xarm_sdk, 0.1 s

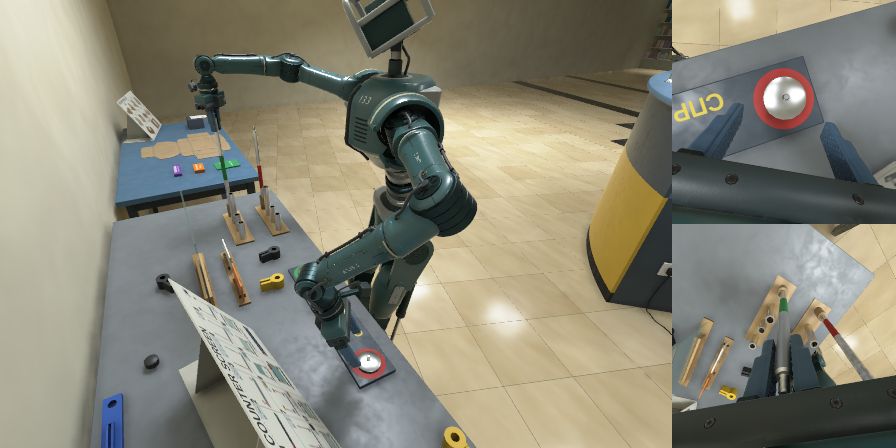R 604 -281 378, -1 0 -100, -43 -90 1, 15. L 206 485 76, -44 7 -90, 17 99 0, 82. Base. Camera 308 999 721, -10 -85 -52, -99 11 0
right.set_servo_cartesian([603.7, -281.5, 378.4, 179.6, 0.6, -25.6])
right.set_gripper_position(119)
left.set_servo_cartesian([206.0, 485.3, 76.1, -179.9, -26.3, 170.4])
left.set_gripper_position(634)
base.move(0.0, 0.0, 0.0)

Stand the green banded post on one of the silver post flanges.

right.set_servo_cartesian([576.2, -264.2, 396.4, 179.4, 0.6, -24.9])
right.set_gripper_position(4)
left.set_servo_cartesian([205.9, 485.4, 76.2, -179.9, -26.2, 170.4])
base.move(0.0, -0.1, 0.0)
